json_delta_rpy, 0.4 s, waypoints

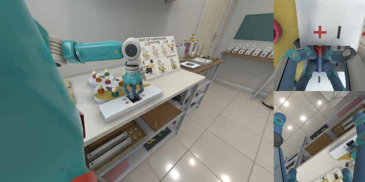R 351 47 383, 0 0 -100, 0 100 0, 126, tips 0 -73 123, 72 0 123, 0 72 123, -72 0 123. L 346 369 45, 1 1 -100, 67 -74 0, 16, tips 0 15 121, 14 0 121, 0 -15 122, -15 0 122. Base. Head 52 34. Camera 131 69 319, 51 65 -56, 78 -62 0

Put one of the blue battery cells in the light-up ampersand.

{"right": {"position": {"x": 0.5, "y": 0.3, "z": -0.2}}, "left": {"position": {"x": -0.9, "y": -0.1, "z": -1.2}, "rotation": {"roll": 0.0, "pitch": 0.4, "yaw": 0.0}, "grip": 0.12, "thumb": {"thumb_x": 0.0, "thumb_y": 1.2, "thumb_z": 0.1}, "index": {"index_x": 1.0, "index_y": 0.0, "index_z": 0.0}, "middle": {"middle_x": 0.0, "middle_y": -1.0, "middle_z": 0.0}, "ring": {"ring_x": -1.0, "ring_y": 0.0, "ring_z": 0.0}}, "head": {"pan": -0.1, "tilt": -0.2}}
